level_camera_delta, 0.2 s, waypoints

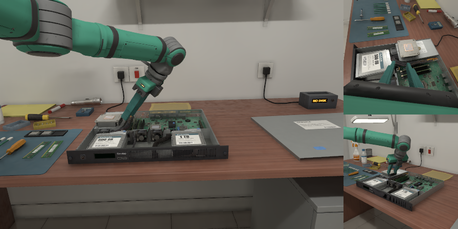R -161 269 875, -58 79 20, 33 0 94, 40. Camera 1126, -1 30 95, 100 3 0

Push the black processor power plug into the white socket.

R511466500500499500520
